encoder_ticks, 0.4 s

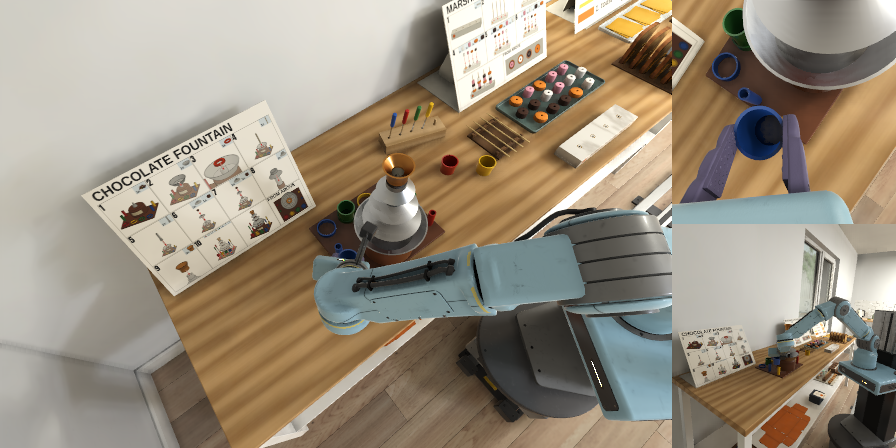R joints -12 53 -17 78 -52 77 -81, 645 -95 901, -15 -66 -74, -98 22 0, 43. Torso joints 490. Camera 659 190 1555, 4 -50 -87, -100 4 -7
1907,2649,1856,2940,1454,2919,1124,43,490

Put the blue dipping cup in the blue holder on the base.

2004,2738,1850,2763,1460,2965,1020,33,490
